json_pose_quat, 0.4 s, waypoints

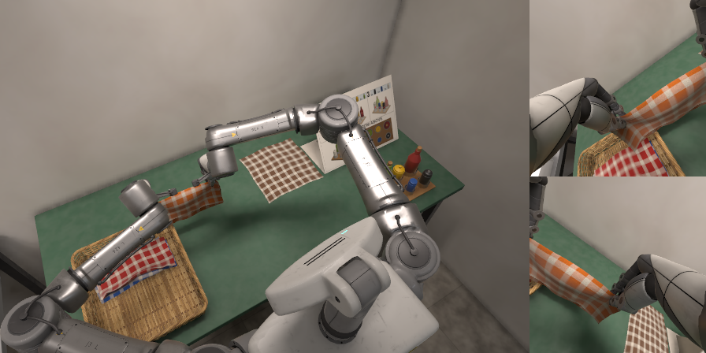R 687 3 245, 5 -1 -100, 100 -2 5, 0, tips 17 42 135, 25 55 136, 6 55 135, -11 51 131. L 692 208 244, 5 0 -100, -100 1 -5, 0, tips 17 -43 135, 26 -57 136, 6 -57 136, -11 -51 132. Base. Camera -41 192 1165, 55 -30 -78, -50 -87 -1
{"right": {"position": [0.687, 0.003, 0.245], "rotation": [0.018, 0.712, 0.702, 0.014], "gripper": 0.000, "thumb": [0.017, 0.042, 0.135], "index": [0.025, 0.055, 0.136], "middle": [0.006, 0.055, 0.135], "ring": [-0.011, 0.051, 0.131]}, "left": {"position": [0.692, 0.208, 0.244], "rotation": [0.016, -0.702, 0.712, -0.018], "gripper": 0.000, "thumb": [0.017, -0.043, 0.135], "index": [0.026, -0.057, 0.136], "middle": [0.006, -0.057, 0.136], "ring": [-0.011, -0.051, 0.132]}, "base": [0.000, 0.000, 0.000]}

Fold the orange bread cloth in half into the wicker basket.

{"right": {"position": [0.656, 0.067, 0.248], "rotation": [0.018, 0.709, 0.704, 0.018], "thumb": [0.019, 0.060, 0.128], "index": [0.022, 0.044, 0.131], "middle": [0.006, 0.050, 0.132]}, "left": {"position": [0.658, 0.270, 0.248], "rotation": [0.015, -0.703, 0.711, -0.017], "thumb": [0.019, -0.064, 0.127], "index": [0.023, -0.046, 0.131], "middle": [0.006, -0.049, 0.132]}}
